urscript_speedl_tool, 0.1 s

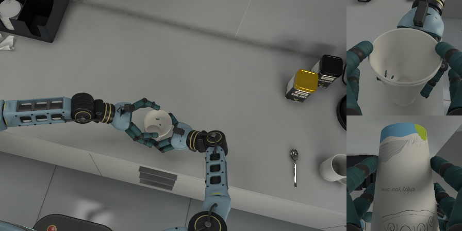R 27 1179 381, -80 48 35, -39 0 -92, 56, tips 19 -36 131, 19 36 131, -19 40 131, -19 -39 131. L 14 1099 381, 91 42 -3, -5 4 -100, 70, tips 18 43 131, 19 -43 130, -19 -67 131, -19 67 131. Camera 1283, 7 94 35, 100 -7 0

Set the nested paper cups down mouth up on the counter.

speedl(in_tool([0.060, 0.004, 0.031, 0.00, 0.19, -0.01]), a=5) # right
rq_move(161) # right
set_thumb([0.000, 0.000, 0.000]) # right
set_index([0.000, 0.010, 0.004]) # right
set_middle([0.000, 0.000, 0.000]) # right
set_ring([0.000, -0.010, 0.005]) # right
speedl(in_tool([0.049, -0.002, -0.050, 0.00, 0.00, 0.00]), a=5) # left
rq_move(94) # left
set_thumb([0.006, 0.013, -0.010]) # left
set_index([0.000, 0.000, 0.000]) # left
set_middle([0.000, 0.000, 0.000]) # left
set_ring([0.000, 0.000, 0.000]) # left
